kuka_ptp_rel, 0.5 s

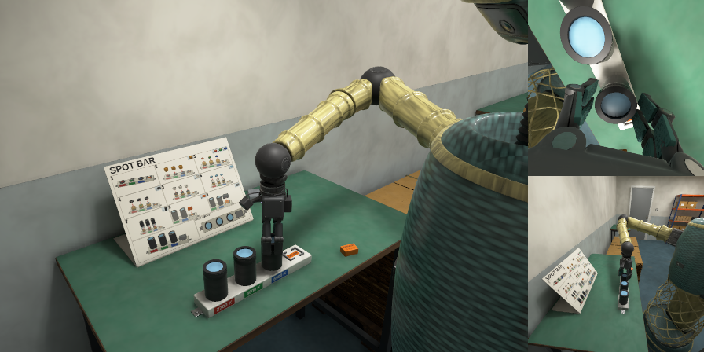R joints 106 49 68 131 -88 -76 49, 544 -136 910, 0 0 -100, 52 -85 0, 67. Torso joints 617. Base. Camera 111 634 1496, 47 -78 -41, -86 -51 0

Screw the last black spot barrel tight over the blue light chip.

PTP_REL {A1 -0.03, A2 0.06, A3 0.16, A4 -0.09, A5 0.44, A6 -0.02, A7 -54.56}
